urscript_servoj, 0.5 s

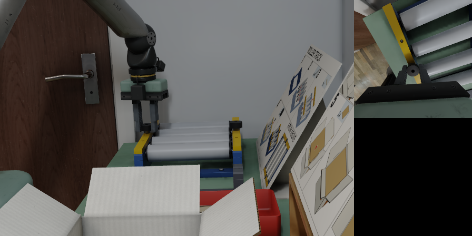R joints -31 27 20 106 -12 49 163, 380 359 87, 0 0 -100, 96 -30 0, 30. Torso joints 464. Camera 575 -984 400, -9 97 -21, 100 7 -6
servoj([-0.5388, 0.4690, 0.3446, 1.8460, -0.2021, 0.8591, 2.8518])
rq_move(185)
set_torso([0.464])

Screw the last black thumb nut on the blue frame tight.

servoj([-0.5314, 0.4703, 0.3542, 1.8459, -0.2080, 0.8599, 2.8142])
rq_move(157)
